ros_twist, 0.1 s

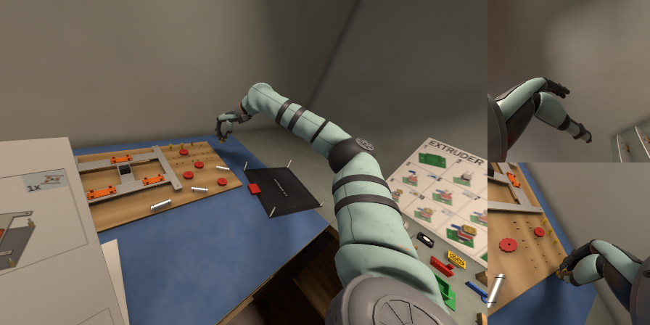R 674 -403 94, 0 -1 -100, 95 30 0, 2, tips 13 31 105, 20 46 105, 6 46 106. L 555 429 356, 69 13 -71, -70 -12 -71, 79, tips 12 7 104, 18 -85 106, 3 -85 105. Base. Head -42 20. Camera 250 -63 378, 54 -63 -56, -63 -74 23

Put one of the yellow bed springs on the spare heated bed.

right_twist: {linear: {x: -0.246, y: -0.096, z: 0.000}, angular: {x: 0.00, y: -0.03, z: 0.16}}
right_gripper: {position: 0.000}
right_thumb: {thumb_x: 0.000, thumb_y: 0.000, thumb_z: 0.000}
right_index: {index_x: 0.000, index_y: 0.000, index_z: 0.000}
right_middle: {middle_x: 0.000, middle_y: 0.000, middle_z: 0.000}
left_twist: {linear: {x: 0.000, y: 0.000, z: 0.000}, angular: {x: 0.00, y: 0.00, z: 0.00}}
left_gripper: {position: 0.079}
left_thumb: {thumb_x: 0.000, thumb_y: 0.000, thumb_z: 0.000}
left_index: {index_x: 0.000, index_y: 0.000, index_z: 0.000}
left_middle: {middle_x: 0.000, middle_y: 0.000, middle_z: 0.000}
cmd_vel: {linear: {x: 0.000, y: 0.000}, angular: {z: 0.00}}
head: {pan: 0.00, tilt: 0.00}
